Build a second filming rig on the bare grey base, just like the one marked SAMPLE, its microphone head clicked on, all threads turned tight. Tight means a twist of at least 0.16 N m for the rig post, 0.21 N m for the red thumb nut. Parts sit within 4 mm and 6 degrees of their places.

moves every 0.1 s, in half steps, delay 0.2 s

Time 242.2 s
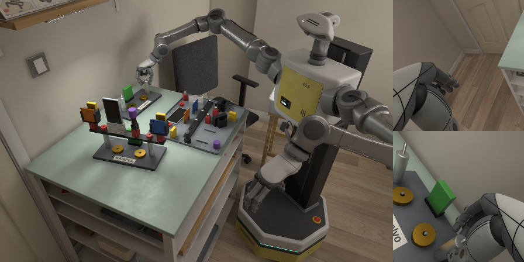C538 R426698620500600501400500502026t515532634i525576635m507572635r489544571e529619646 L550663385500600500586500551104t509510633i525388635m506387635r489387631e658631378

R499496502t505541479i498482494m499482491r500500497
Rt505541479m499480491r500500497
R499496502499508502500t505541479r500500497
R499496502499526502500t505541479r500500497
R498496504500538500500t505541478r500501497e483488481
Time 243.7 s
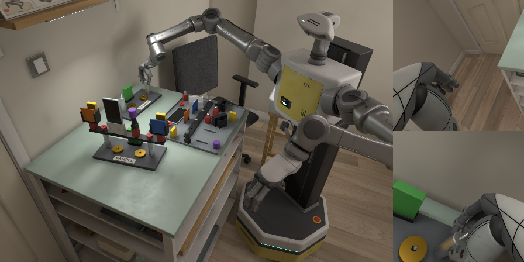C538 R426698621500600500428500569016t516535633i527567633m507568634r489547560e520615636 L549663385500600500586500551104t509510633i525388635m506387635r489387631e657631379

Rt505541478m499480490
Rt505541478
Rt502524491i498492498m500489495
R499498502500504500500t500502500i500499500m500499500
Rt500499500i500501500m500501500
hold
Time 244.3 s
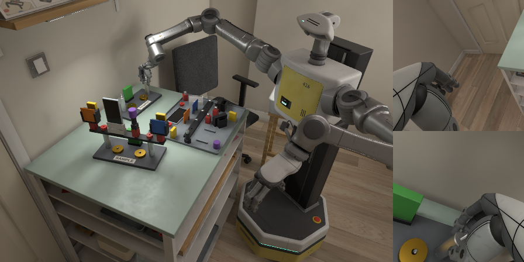C538 R426698621500600500431500572019t516533634i526567634m506569635r489547560e519615635 L549663385500600500586500551104t509510633i525388635m506387635r489387631e658631379

R501498503500480500500t500501499i500501500m500501500
R502498501500440500500t500501499i500501500m500501500
R504498502498412499500t500498499i501504500m500504500
R505498503497410501500i500503500
R504496502499418502500i500501500
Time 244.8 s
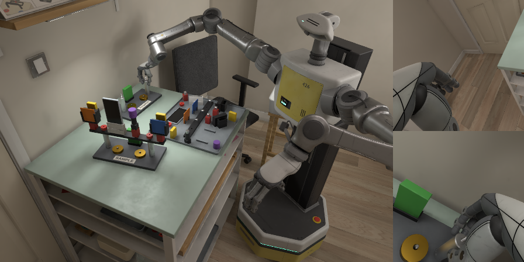C538 R426698621501600500406501535025t515531633i527570633m506572635r489547560e524617641 L549663385500600500586500551104t509510633i525388635m506387635r489387631e658631379

R501496503498444504500t500498500m501500500r500499502
R499494502498476504500t500498501i500501501r500497506
Rm500500501r500497507
Rt499498501i499504501r500498509
R504498500t500502501i499500501m500497500
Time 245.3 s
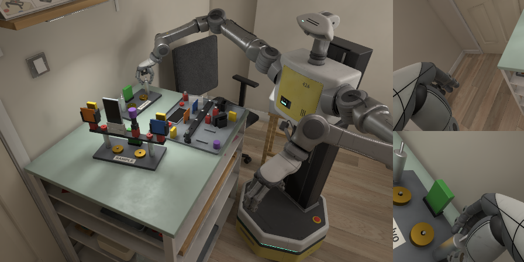C538 R425698621500600500400500503029t515528634i526572634m507573635r489544567e529618646 L549664385500600500586500551104t509510633i525388635m506387635r489387631e658631379

Rt501505501i499495501m500493500r500500503
Rt501509501i500491501m500495500
Rt501505500i500495500m500495500
Rt500500499i500495500m500495500
Rt502515495i499493497m500493497r500500499
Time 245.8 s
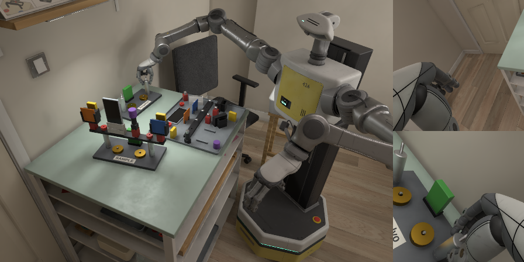C538 R426698621500600500400500503021t515531635i526568636m507568636r489544571e529618646 L549663385500600500586500551104t509510633i525388635m506387635r489387631e658631379

Rt504533488i498485494m499487493r500500497
Rt505537485i497484493m499485492r500500497
R503496499500512500500t504536485r500500497
R501496498500528500500t504536485i497484494r500500497
R501496498500540500500t505539483i497482493m499483492r500500497e483490481
R501496498500544500500t505543479i496480492m499480490r500500497
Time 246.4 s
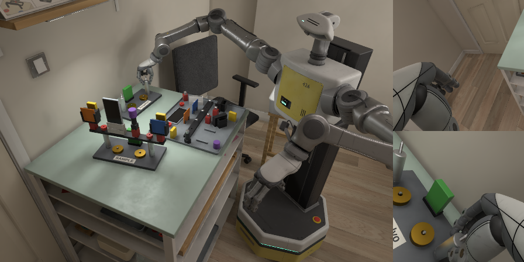C538 R426698621500600500401500512017t516533634i526566635m507566635r489544567e528618645 L549663385500600500586500551104t509510633i525388635m506387635r489387631e658631379

R501496498502544501500t506545477i495478491m499479489r500501497
R500496496502544501500t506544478i495479491m498480490r500501497
R500496496500544500500t505542479m496481490r500501497
R499496493500546500500t505540481i496480492m497483491r500501498
R498496492500546500500t505537483m501492496r500501498e466492463
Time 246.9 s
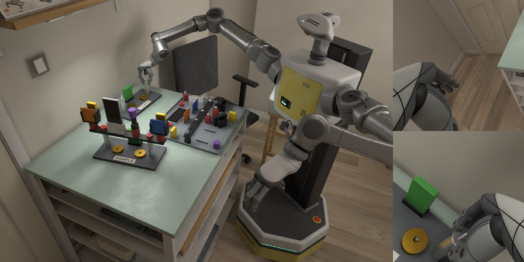C538 R426698622500600500411500545015t516534634i527567635m506563634r489545563e524616641 L549663386500600500586500551104t509510633i525388635m506387635r489387631e657631379

R496496491500544500500t504535485i495480493m501495498r500501499
R494496490500532500500t504534485i495482493m499493496r500501499
Rt504532487i496483494m500495498
R494496490499506502500t503530488i496484494m500496498
Rt503530488
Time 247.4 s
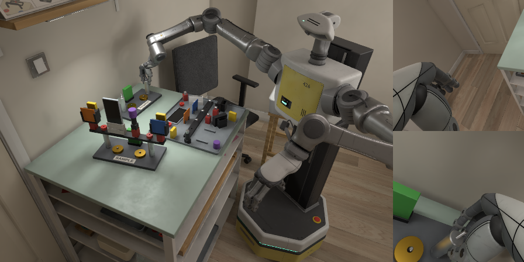C538 R427698622501600500430500572013t516534634i527567636m506558632r489546560e519615636 L549663385500600500586500551104t509510633i525388635m506387635r489387631e657631378

Rt503529489i496485495
Rt503526490i497486495m500497498
Rt501512497i499494498m500498499
Rt500499500i501500500m500500501
Ri500501500m500501500
R494496490499498502500
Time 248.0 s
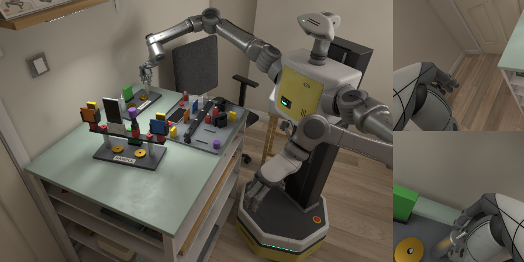C538 R427698622500600500431500573015t516532635i527568636m506558632r489546560e519615636 L550663386500600500586500551104t509510633i525388635m506387635r489387631e657631378

R494496490499468502500t500501500i499501500m500502500
R494496490500426500500t500500499i500502500m501503501
R497496489497408501500t499496499i500505500m501510502r500499502
R497496489497410501500t499494500i499506500m502517504r500499505
R495494488498422504500t500502501i498495500m502510506r500497511
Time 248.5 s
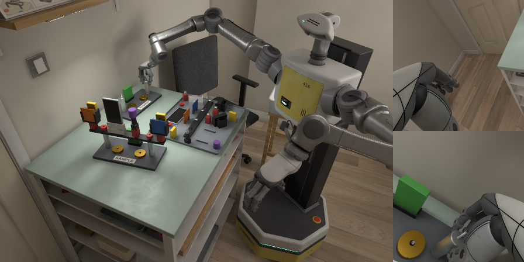C538 R427698622501600501408501539018t515530634i527572636m506557630r489546560e525617642 L549663386500600500586500551104t509510633i525388635m506387635r489387631e657631379

R496494491498452504500t501506500m501507503r500498509
R502494501t501508500m500502501
Rt501503499i500494499
Rt501514497i500494498m500493498r500500499
Rt503529490i498487495m499485495r500500497
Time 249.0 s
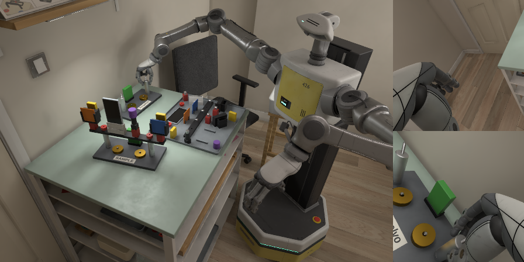C538 R426698620500600500400500503023t515530635i525566636m507572636r489543571e529618646 L549664385500600500586500551104t509510633i525388635m506387635r489387631e658631379

Rt505543480i496480491m499479490
Rt506546476i496478490m499480490r500500497
R502496501500502500500t506546476i496477490m499480490r500500497
R502496501500516500500t506545476r500500497
R502496501500534500500t506545476r500500497
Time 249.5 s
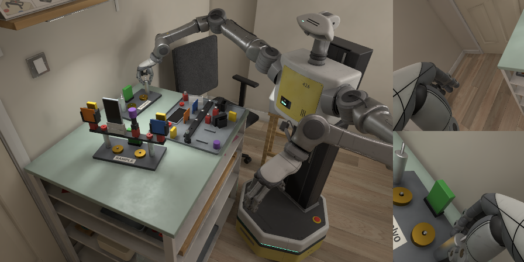C538 R426698621500600499400500503017t516533634i524565635m508567634r489543567e529618646 L549663385500600500586500551104t509510633i525388635m506387635r489387631e658631379

R502498501502542501500t506545476r500501497
R502496501502544501500t506545478m497480491r500501497e479488477
R503496504503544499500t505544478i501477490m497481491r500501497
R504496505503544499500t505543479i501478491r500501498
R506496506500546500500t505542480i500480492
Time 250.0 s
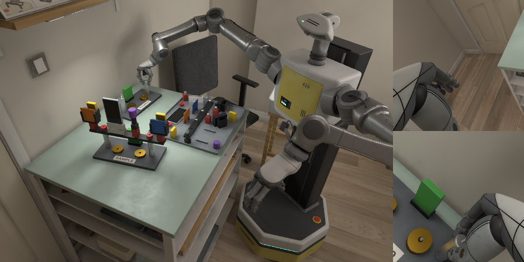C538 R425698620500600500407500536017t516533634i522564635m508567635r489545562e525616642 L549664385500600500586500551104t509510633i525388635m506387635r489387631e658631379

R504496505500546500500t504540481i498483493r500502499
R506496506501546498500t504538482i499484493m497480491
R506496506503542499500t503537483i498486494m497481491
R504496505503528499500t503535484i497488495
Rt503534485i497489495
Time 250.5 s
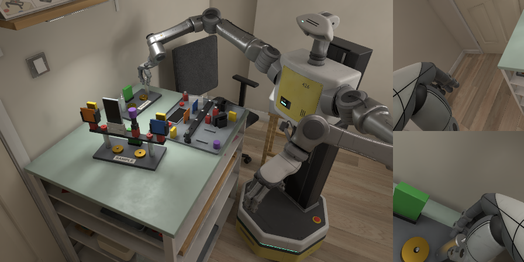C538 R425698620499600499427500568015t516534634i526561634m508569635r489547560e520615636 L549664385500600500586500551104t509510633i525388635m506387635r489387631e658631379

Rt503534485
Rt503535484m498480490
Rt502527489i498492496m498484493
Rt500510497i499497499m499494498
R507496508500504500500t500499500i500501500m500500501
Rm500501500
R506498506500494500500i500501500
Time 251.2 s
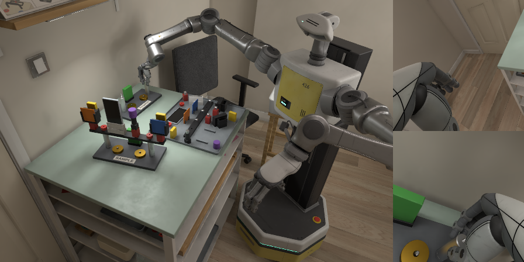C538 R425698620499600500431500572017t516533634i526562634m508570636r489547560e519615635 L549664385500600500586500551104t509510633i525388635m506387635r489387631e658631379

R505498503501456498500t500501499m500501499
R504498502501418498500t500499500i499501500m500503500
R505498503498408499500t499495500i499507500m500506500r500499503
R504500500497412501500t499495500i499509500r500499505
R503498499499430502500t500497500i499508500m499502500r500499506
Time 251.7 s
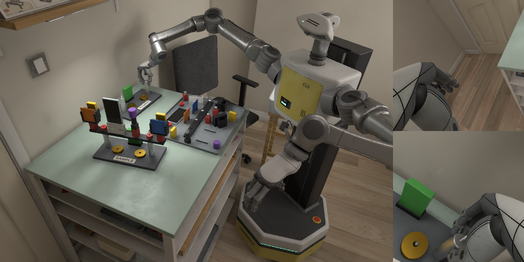C538 R426698621501600500406501534026t515529634i526568635m508574635r489547561e526617643 L549663386500600500586500551104t509510633i525388635m506387635r489387631e658631379

R500494500498462504500i499504500m499499500r500499506
R500494500499488502500t500501500i499500500m500498500r500499505
Ri500498500r500498504
Rt501503500m500497500
Rt501506500i501496500m500494500
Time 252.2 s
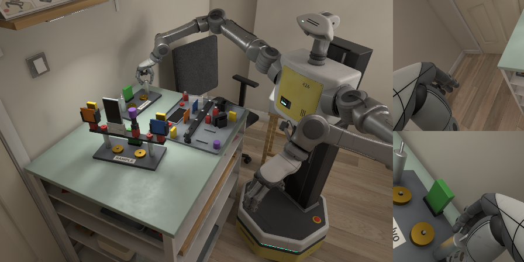C538 R426698621500600500400500503031t515527634i525574635m507574635r489544570e529619646 L549664385500600500586500551104t509510633i525388635m506387635r489387631e657631379

Rt501509500i500493500m500492500
Rt501509500i500490500
Rt500498500i500495500m500494500
Rt501506498i500499499m500496498
Rt503525491i498491496m499489494r500500498
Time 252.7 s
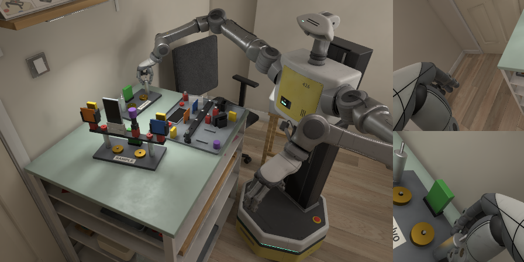C538 R426698621500600500400500503021t515531635i526567636m507567636r489543571e529619646 L549663385500600500586500551104t509510633i525388635m506387635r489387631e658631379

Rt505542481i497483493m498482490r500500497
R503496499499506502500t507547476i497479492m498479489r500500497
R503496499499522502500t506546477m499479489r500500497
R501496498500536500500t506545477i496479491m502481490r500500497e485488482
R497496496500542500500t505543477i494477490m505487493r500500497
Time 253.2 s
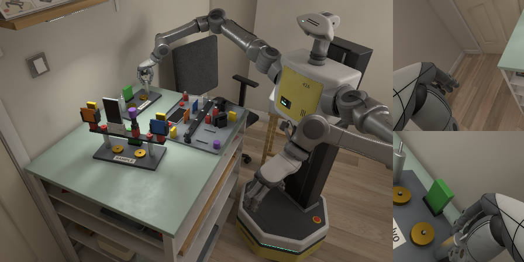C538 R426698621500600500400500509012t516535634i528566635m501560633r489543567e529618646 L549663386500600500586500551104t509510633i525388635m506387635r489387631e657631379

R497496496500544500500t505542478r500501497
R497496494500544500500t504540480i493478491m502488494r500501497
R498496492500544500500t504537482i494480492r500501497
R498496492499542502500t504536483m500490495
R498498492499544502500t503534484i496481492m499490495r500501498
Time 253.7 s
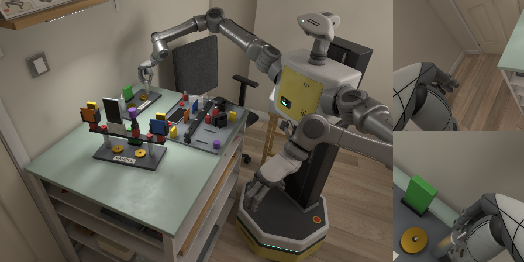C538 R426698622500600500411500547015t516534634i527568635m507562634r489544562e525616641 L549663386500600500586500551104t509510633i525388635m506387635r489387631e657631379

R496498491500544500500t503533486i495482493m499491496
R494496490500538500500t504532486i495484494m499491495r500502499
R492496489499522502500t504533486i496483494m500494497
Rt504532486i496483494
Rt504533486
